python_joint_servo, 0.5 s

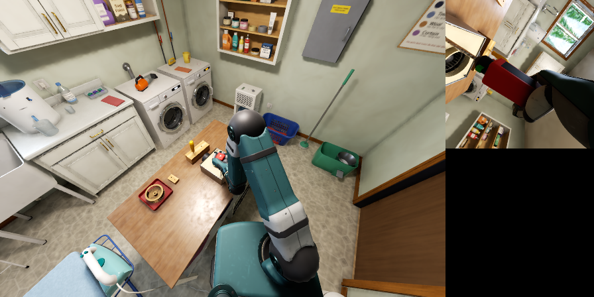R joints -28 50 137 -91 -82, 528 211 286, 98 -16 -15, 17 98 6, 0, tips 14 39 118, 24 48 110, 5 39 98. Torso joints 869. Base. Camera 16 178 955, 63 4 -78, 6 -100 0
arm.servo_j([-0.484, 0.867, 2.383, -1.596, -1.432])
arm.gripper.move(0.000)
arm.move_thumb(0.014, 0.039, 0.118)
arm.move_index(0.024, 0.048, 0.110)
arm.move_middle(0.005, 0.039, 0.098)
torso.move(0.869)
base.move(0.000, 0.000, 0.000)

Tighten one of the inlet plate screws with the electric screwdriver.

arm.servo_j([-0.487, 0.846, 2.398, -1.588, -1.432])
arm.move_thumb(0.020, 0.069, 0.105)
arm.move_index(0.020, 0.041, 0.106)
arm.move_middle(0.004, 0.028, 0.084)
